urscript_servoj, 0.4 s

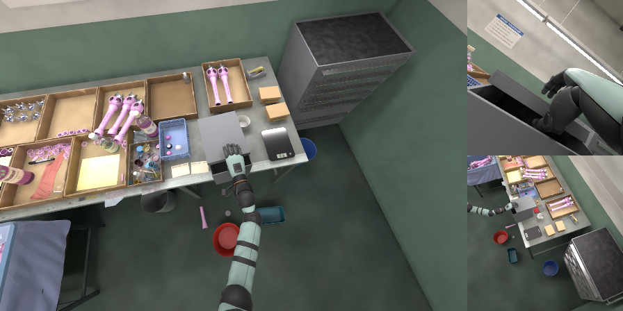R joints 16 -3 85 -32 3 -4, 541 28 982, 74 21 -64, 62 18 76, 56, tips 15 11 124, 24 82 125, 5 82 126, -14 83 122, -35 82 109. Torso joints 439. Base. Camera 256 0 1699, 36 0 -93, 0 -100 0
servoj([0.2819, -0.0473, 1.4876, -0.5620, 0.0561, -0.0752])
rq_move(107)
set_thumb([0.015, 0.011, 0.124])
set_index([0.024, 0.082, 0.125])
set_middle([0.005, 0.082, 0.126])
set_ring([-0.014, 0.083, 0.122])
set_little([-0.035, 0.082, 0.109])
set_torso([0.439])
set_base([0.000, 0.000, 0.0000])

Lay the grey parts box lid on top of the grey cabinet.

servoj([0.2597, 0.0191, 1.2867, -0.5662, 0.3014, -0.1426])
rq_move(130)
set_thumb([0.015, 0.014, 0.124])
set_index([0.024, 0.078, 0.125])
set_middle([0.005, 0.079, 0.125])
set_ring([-0.014, 0.079, 0.122])
set_little([-0.035, 0.080, 0.109])
